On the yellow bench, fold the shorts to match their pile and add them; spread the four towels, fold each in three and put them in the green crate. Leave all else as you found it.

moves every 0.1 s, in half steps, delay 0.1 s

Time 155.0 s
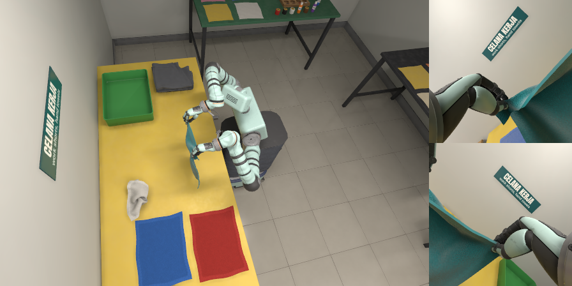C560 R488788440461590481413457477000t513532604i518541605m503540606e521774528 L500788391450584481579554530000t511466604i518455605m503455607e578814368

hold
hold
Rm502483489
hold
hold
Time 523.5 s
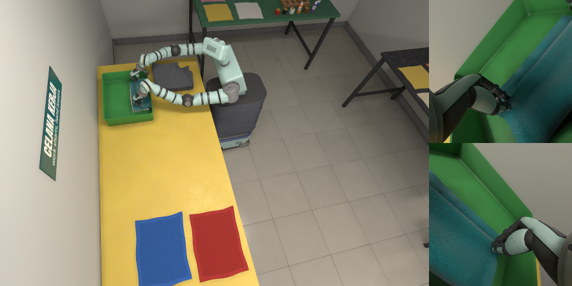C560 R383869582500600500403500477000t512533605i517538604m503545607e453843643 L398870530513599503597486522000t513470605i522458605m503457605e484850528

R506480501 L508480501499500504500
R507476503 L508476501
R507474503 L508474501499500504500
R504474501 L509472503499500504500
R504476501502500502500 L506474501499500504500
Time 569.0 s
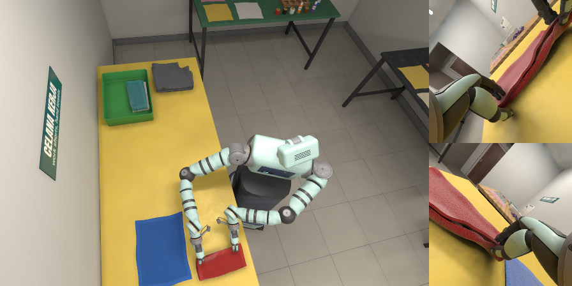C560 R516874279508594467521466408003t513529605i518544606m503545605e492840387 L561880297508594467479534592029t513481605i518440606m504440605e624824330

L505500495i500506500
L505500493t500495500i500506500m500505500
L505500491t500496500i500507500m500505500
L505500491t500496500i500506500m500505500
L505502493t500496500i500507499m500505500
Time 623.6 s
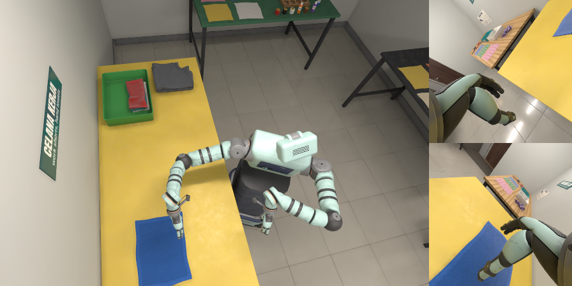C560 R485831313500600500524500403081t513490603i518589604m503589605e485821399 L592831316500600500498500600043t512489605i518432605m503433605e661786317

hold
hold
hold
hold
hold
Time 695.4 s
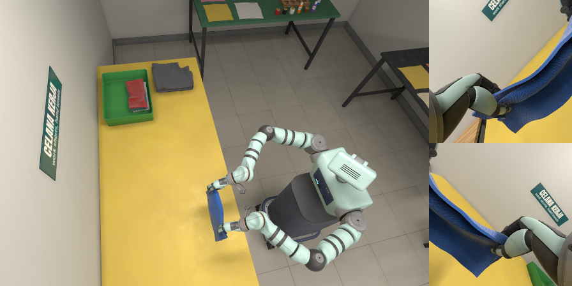C560 R523821357462592490411461479004t512531605i517548606m503548605e598792433 L536821307462592491590539521006t513473605i518455605m504455606e637793274

R450456494500500500500 L450458494500500498500
R461464496500502500500 L461466496
R475474498500502500500 L473476496
R490486500500500500500 L488486498
L500492500
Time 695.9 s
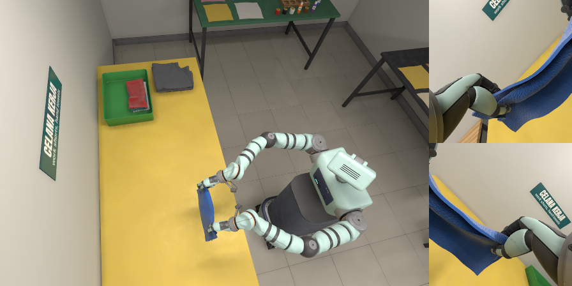C560 R512812356464593491410463479004t512531605i517548606m503548605e599790421 L524813305464593492590537521006t513473606i518455605m504455606e631791287

hold
hold
hold
hold
hold
L506498501
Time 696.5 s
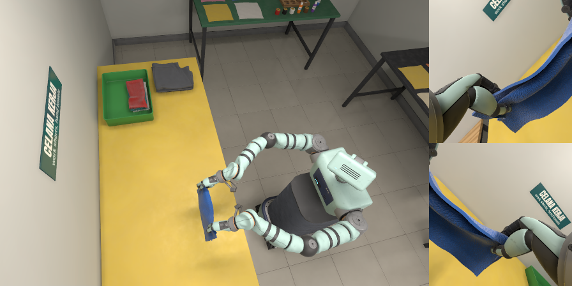C560 R512812356463593491410462479004t512531605i517548606m503548605e599790421 L524812306463593491590538521006t513473606i518455605m504455606e630791288

hold
hold
hold
B500499500
B501496500
B502492500
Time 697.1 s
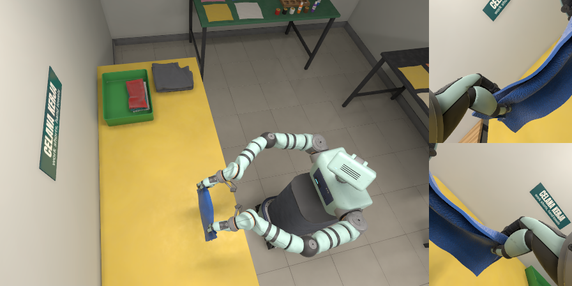C560 R512812356463593491410462479004t512531605i517548606m503548605e599790421 L524812306463593492590538521006t513473606i518455605m504455606e630791288

L503498504500500498500 B504487500
L501498506 B505483500
B506479500
B507475500
B508471500
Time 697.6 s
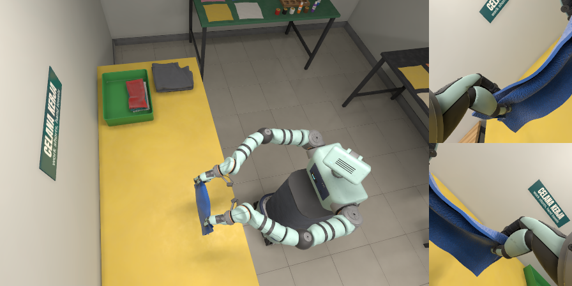C560 R507812364463593491410462479004t512531605i517548606m503548605e595790428 L519813314464593492591537521006t513473606i518455605m504455606e626791295

B509467500
B510463500
B512460500
B513457501
B513453501
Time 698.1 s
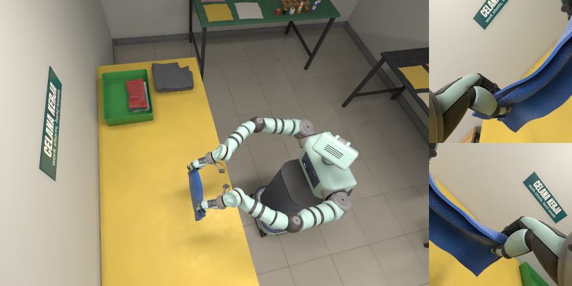C560 R497812383463593491410462479004t512531605i517548606m503548605e585790445 L509812332464593492590537521006t513473606i518455605m504455606e617791313

B514450500
B515447500
B516444500
B516441500
B517439500
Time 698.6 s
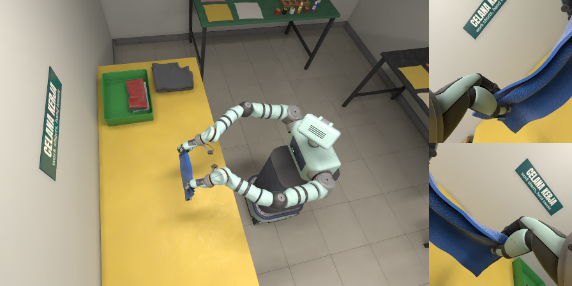C560 R482812409463593491410462479004t512531605i517548606m503548605e570790471 L494812358464593492590537521006t513473606i518455605m504455606e602791338

B518437500
B518436500
B519434501
B519433501
B519431500
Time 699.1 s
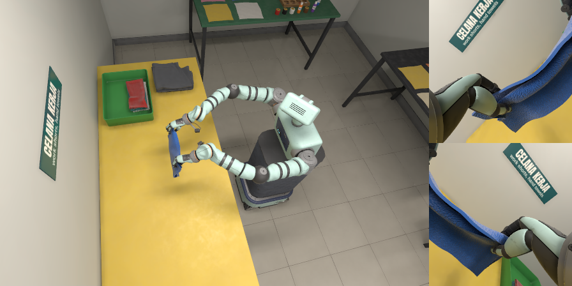C560 R463812441463593491410462478004t512531605i517548606m503548605e552790503 L476813391464593491590537522006t513473606i518455605m504455606e584791370

B519430500
B520430500
B520430500
B520430500
B520430501
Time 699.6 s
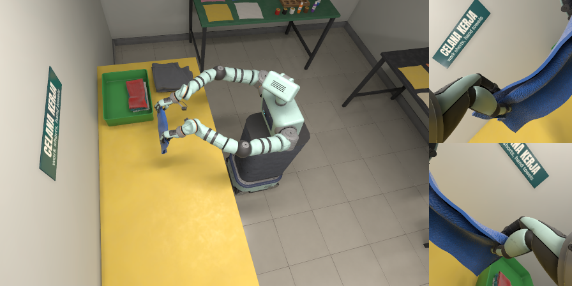C560 R443812477463593491410462479004t512531605i517548606m503548605e532790538 L455813427464593491590537521006t513473606i518455605m504455606e564791406

B520430501
B519431500
B519432500
B519433500
B519434500
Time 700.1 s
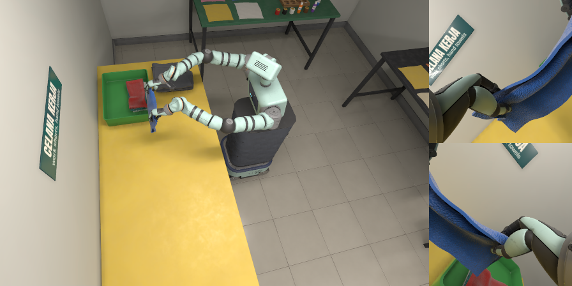C560 R423812512463593491410462478004t512531605i517548606m503548605e512790573 L436812461464593491590537522006t513473606i518455605m504455606e544791441

B518436501
B517439501
B517441500
B516443500
B515445500
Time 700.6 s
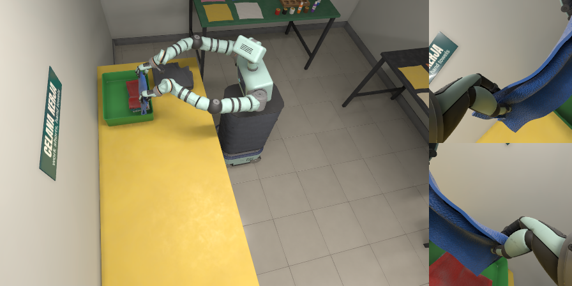C560 R405812543463593491410462478004t512531605i517548606m503548605e494790605 L418812493464593491590537522006t513473606i518455605m504455606e526791473

B514448500
B514451500
B513455500
B512458501
B511462501
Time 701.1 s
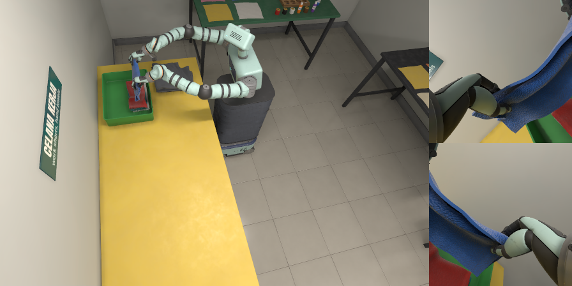C560 R391812568464593491410462478004t512531605i517548606m503548605e479790631 L403813518464593491590537522006t513473606i518455605m504455606e511791498

B510465500
B509469500
B507473500
B506477500
B505481500
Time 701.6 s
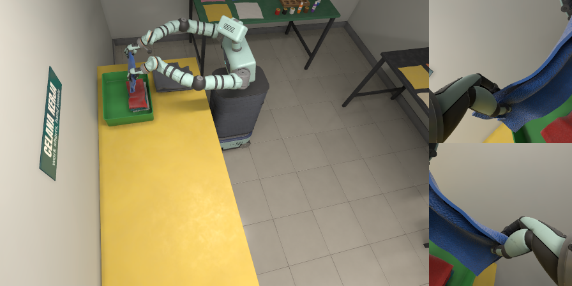C560 R382812584464593491410462478004t512531605i517548606m503548605e469790648 L394813534464593491590537522006t513473606i518455605m504455606e502791515

B504485500
B503489500
B502494500
hold
hold
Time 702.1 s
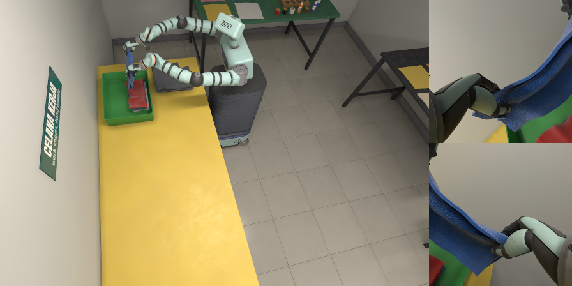C560 R379812590464593491410462478004t512531605i517548606m503548605e465790655 L391813539464593491590537522006t513473606i518455605m504455606e498791522

hold
hold
hold
hold
hold
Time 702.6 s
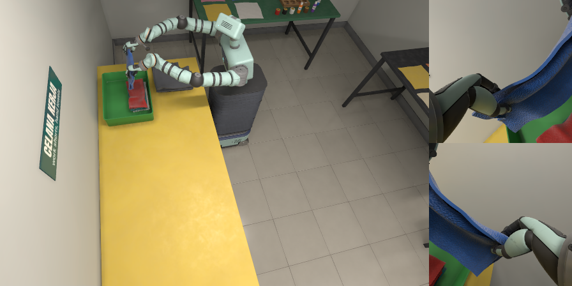C560 R379812589463593491410462478004t512531605i517548606m503548605e465790654 L391813539464593491590537522006t513473606i518455605m504455606e498791522

hold
hold
R504502501e497516492 L504502499e493516505
R502520500e489546494 L502520500e488544502
R498540500500500498500e481572495 L500538500500500498500e481570497
R498552500e477586498 L498552498e478586491
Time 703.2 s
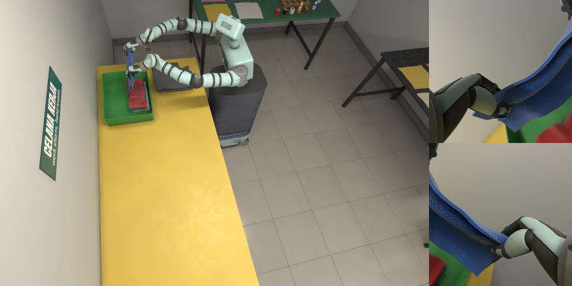C560 R379814589463593491410462478004t512531605i517548606m503548605e464795655 L392815539464593491590537522006t513473606i518455605m504455606e497795521

R500552500e478586500 L498552500e480586489
R502538502e480572499 L502538500e482572491
R506530501e481564497 L506530501500500500500e482562491
R506530501500500500500e481566495 L508530501e481566493
R504532501e479570493 L506532501e479572495
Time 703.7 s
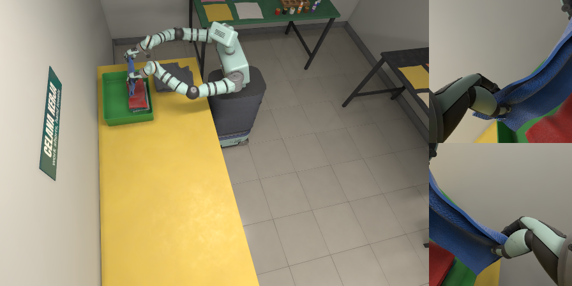C560 R378828589464593491410463478004t512531605i517548606m503548605e458816656 L390829538465593491591536522006t513473606i518455605m504455606e493816517

R504532501e479574493 L502534502e479574495
R504526501500500502500e478576491 L504526501500500502500e477574498
R506512501e479570485 L508510501e476568502
R511494502500500502500e489546482 L511492502e482544511
R509488503e498516486 Le492516513
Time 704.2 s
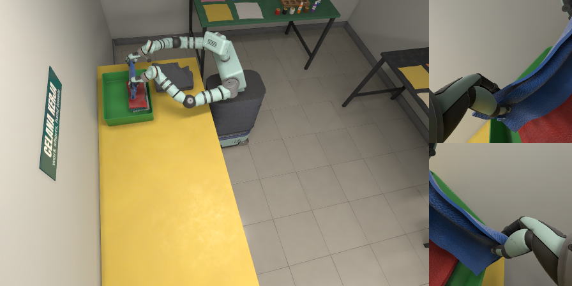C560 R378837589464593491410463478004t512531605i517548606m503548605e452836656 L391838538465593492591536522006t513473606i518455605m504455606e487837515

hold
R506500501 L506500501
hold
L498502500500500500500
L500500500
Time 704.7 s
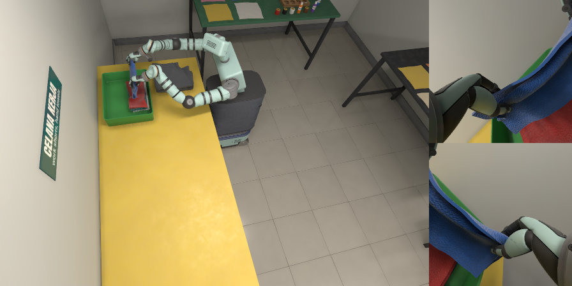C560 R379835589463593491410462478004t512531605i517548606m503548605e452838654 L392836539464593491591537522006t513473606i518455605m504455606e487839516

R499496496500500502500 L499498496
R494496491 L496496490498498502500
R489498486498500502500 L489496486499498504500
R485498480499500504500 L485498480499500504500
R482498479499498504500 L482498479499500504500
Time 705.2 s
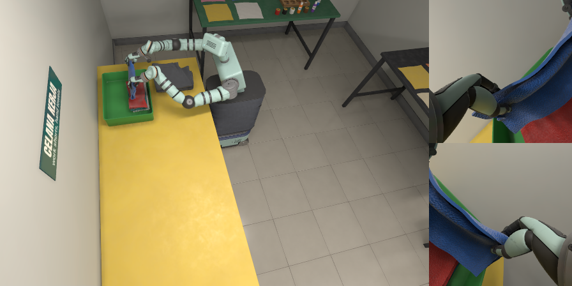C560 R377836587462592491410461478004t512531605i517548606m503548605e452837652 L390836537463592490590538522006t513473606i518455605m504455606e486838516

R482496477499498504500 L484496478501498506500
R482496479499500506500 L484496478499498506500
R482496479 L484496478499500506500
R483498481499500504500 L485496480499500504500
R484496478499498506500 L484496478499498504500
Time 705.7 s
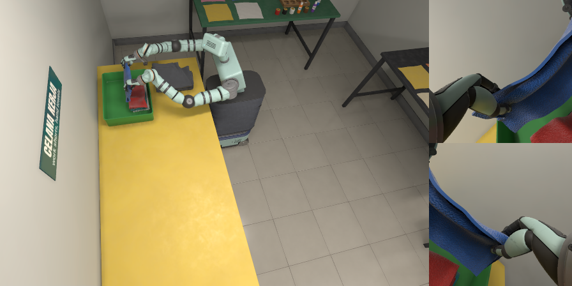C560 R371836581459591490412458478004t512531605i517548606m503548605e453834644 L384836530459590490588543522006t513473605i518455605m504454606e486837516

R487496484 L487496484499498504500
R492496489498500502500 L492496489499500504500
R497498494 L497496494
hold
R505496503500500502500
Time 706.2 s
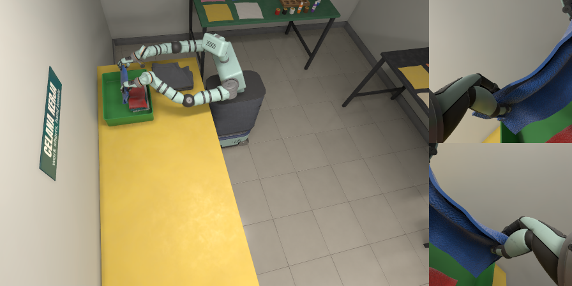C560 R367835576457589489413455478004t512531605i517548606m503548605e455831638 L380835526456589488586545523006t513473605i518455605m504454606e486836517

hold
R505498503
hold
hold
hold
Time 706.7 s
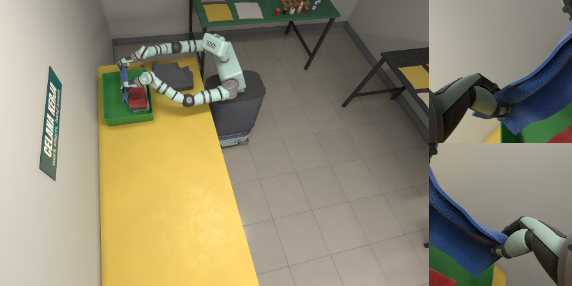C560 R367835576456589489414455477004t513531605i517548606m503548606e455831638 L380835526456589488586546523006t513473605i518455605m504454606e486836517

R507498503
hold
hold
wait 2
R503502504 L502502502
R500508502 L500510502
